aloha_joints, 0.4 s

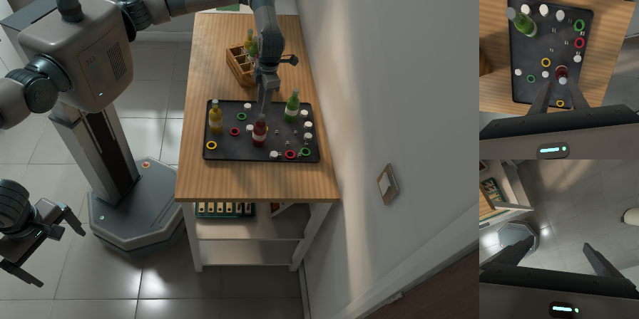R joints 6 101 6 113 105 -96 24, 415 -552 1150, 0 0 -100, 0 -100 0, 128. L joints 102 41 -98 101 -81 88 102, 612 220 1077, -1 0 -100, 68 -73 -1, 42. Torso joints 762. Base. Camera 903 -629 1941, -24 54 -80, 89 45 4
[1.782, 0.709, -1.718, 1.756, -1.412, 1.537, 1.781, 0.33, 0.103, 1.770, 0.097, 1.981, 1.834, -1.672, 0.423, 1.00, 0.762, 0.000, 0.000, 0.000]

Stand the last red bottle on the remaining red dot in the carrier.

[1.773, 0.685, -1.727, 1.745, -1.421, 1.514, 1.794, 0.33, 0.104, 1.770, 0.097, 1.981, 1.835, -1.672, 0.423, 1.00, 0.762, 0.000, 0.000, 0.000]
